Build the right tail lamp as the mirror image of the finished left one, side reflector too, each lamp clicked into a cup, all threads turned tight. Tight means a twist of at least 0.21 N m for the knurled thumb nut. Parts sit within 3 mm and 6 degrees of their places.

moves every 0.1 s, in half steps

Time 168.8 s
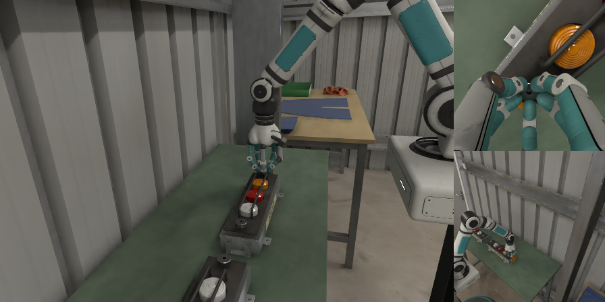C521 R523604479500600500419500558020t500482647i516494647m510514646r490515647l483495647e587469445

R503504498500606500500r501498499
R503504498498606501500t500499501
R503504498498606501500i502502501l501499500
R503504498499606498500
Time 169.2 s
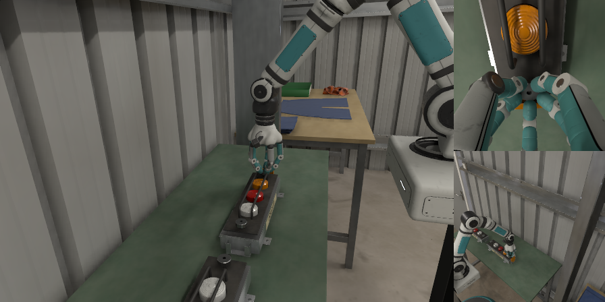C521 R523604479500600500484500599020t500482647i516495647m511515646r490515647l483495647e587469445

R503504498499606498500
R503502498500602500500
R504494500500566500500i501501500m499499500r500497498l501499499
R504486500500520500500t500499500i502501500m500500501
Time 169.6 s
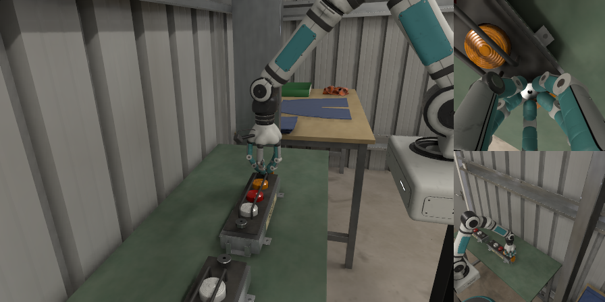C521 R523604479500600500540500592020t500481648i518495647m511514647r490515647l483494647e587469445

R503486501498466501500t500496499i505499499m502503500r497501499l496499499
R502492499498422501500i504497500m503504500r497505501l495499501
R500496500500400500500l495499501
R503498501501396502500
